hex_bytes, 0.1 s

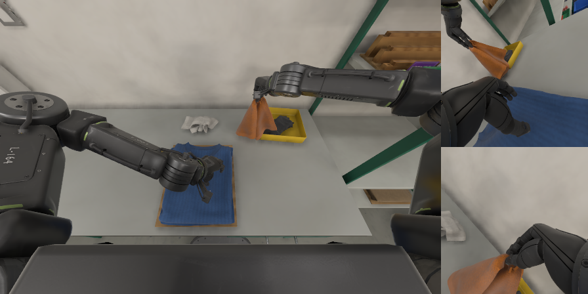R 141 357 492, -5 97 25, -19 -26 95, 1, tips 12 30 106, 18 42 106, 4 44 107, -10 39 103, -23 40 91. L -23 478 213, 0 100 0, -64 0 -77, 55, tips 13 -6 105, 18 -73 106, 3 -73 105, -11 -74 102, -23 -75 92. Base. Head 0 54. Camera 771, 0 82 58, 100 0 0

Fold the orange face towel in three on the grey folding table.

7FD7C37A17CA7ED7FBFFF80080080080080080080080080080080080080080080080080080080080080051D800800800800800800800800800800800800800800800800800800800800
